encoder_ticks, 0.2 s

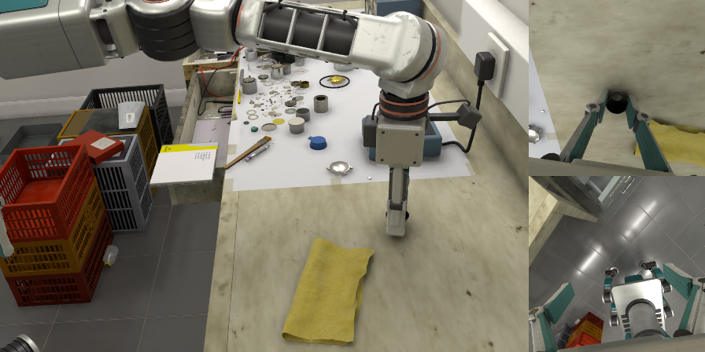R joints 127 3 -93 89 -101 107 -129, 492 58 195, 0 0 -100, 0 -100 0, 144. L joints 107 40 -109 30 137 -101 41, 720 597 26, 0 0 -100, 36 -93 0, 32. Torso joints 178. Camera 1000 -33 559, -54 64 -55, 80 60 -8
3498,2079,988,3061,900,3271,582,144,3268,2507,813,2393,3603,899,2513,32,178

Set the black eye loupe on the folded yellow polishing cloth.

3498,2079,989,3062,900,3271,582,144,3276,2509,814,2396,3605,889,2520,28,178
